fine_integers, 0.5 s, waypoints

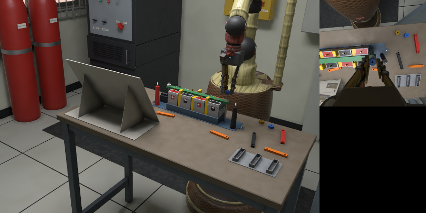R 445 47 170, 0 0 -100, 14 99 0, 22. Base. Camera 1799 413 713, -80 -42 -42, -47 88 2
44456,4694,17038,-2244,-31316,56,2191,0,0,0

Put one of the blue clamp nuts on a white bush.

44422,4733,16158,-2240,-31351,64,1050,71,91,3
